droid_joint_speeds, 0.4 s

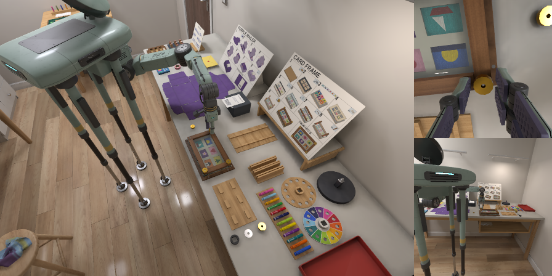R joints 51 102 91 79 -102 -91 -89, 216 -594 60, 0 0 -100, 66 75 0, 32. Torso joints 617. Base. Camera -413 -1039 920, 51 38 -77, 56 -83 -4

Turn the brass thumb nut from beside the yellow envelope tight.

[0.01, 0.11, 0.13, -0.01, -0.14, 0.10, -1.99, 0.85, -0.004, 0.000, 0.000, 0.000]
